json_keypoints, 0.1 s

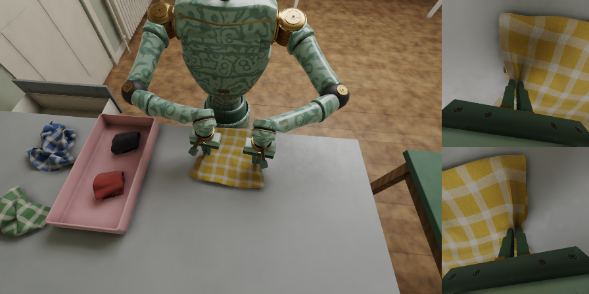R 494 -35 15, 0 -1 -100, -12 -99 1, 7. L 514 167 15, 0 0 -100, -11 -99 0, 7. Base. Camera 910 76 764, -51 -6 -86, -11 99 -1
{"right": {"points": [493.8, -34.0, 134.5, 495.8, -21.9, 14.4, 492.7, -48.5, 14.7]}, "left": {"points": [513.5, 166.2, 134.5, 512.1, 153.5, 14.4, 515.0, 179.9, 14.6]}, "base": [0.0, 0.0, 0.000]}

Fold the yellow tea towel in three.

{"right": {"points": [494.0, -30.5, 131.5, 495.7, -19.1, 11.4, 492.8, -44.2, 11.6]}, "left": {"points": [514.0, 162.2, 131.4, 511.9, 151.0, 11.3, 514.7, 176.0, 11.6]}}
